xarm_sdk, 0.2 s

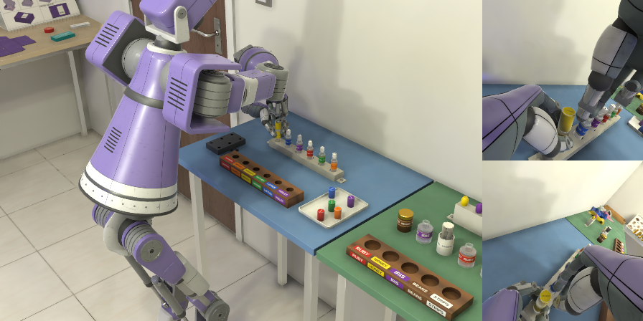R 498 70 933, 0 0 -100, 25 -97 0, 6, tips 15 36 125, 23 58 126, 7 57 125, -10 40 66. L 506 73 870, -32 -78 -53, -93 38 -1, 10, tips 16 -35 124, 23 -58 124, 6 -62 125, -10 -43 56. Base. Camera -742 -1316 1868, 53 68 -51, 78 -63 -3
right.set_servo_cartesian([497.7, 69.8, 933.1, 179.8, 0.0, 14.5])
right.set_gripper_position(54)
right.move_thumb(14.8, 36.4, 124.9)
right.move_index(23.5, 57.8, 125.8)
right.move_middle(6.6, 57.0, 125.3)
right.move_ring(-9.7, 40.0, 65.6)
left.set_servo_cartesian([505.8, 72.6, 870.0, -179.2, -57.8, -113.0])
left.set_gripper_position(90)
left.move_thumb(15.7, -34.8, 124.3)
left.move_index(23.4, -58.2, 124.3)
left.move_middle(6.2, -61.8, 124.7)
left.move_ring(-10.1, -43.5, 55.8)
base.move(0.0, 0.0, 0.0)

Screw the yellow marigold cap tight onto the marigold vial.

right.set_servo_cartesian([498.3, 68.8, 934.1, 179.8, 0.1, 14.5])
right.set_gripper_position(56)
right.move_thumb(14.6, 36.4, 124.9)
right.move_index(23.5, 57.7, 125.8)
right.move_middle(6.7, 57.2, 125.3)
right.move_ring(-9.8, 40.0, 65.8)
left.set_servo_cartesian([505.9, 72.0, 869.9, -179.1, -58.0, -113.0])
left.set_gripper_position(5)
left.move_thumb(14.5, -57.4, 115.2)
left.move_index(21.7, -50.1, 121.2)
left.move_middle(5.8, -50.2, 120.2)
left.move_ring(-10.1, -43.5, 55.7)
base.move(0.2, -0.1, 0.0)
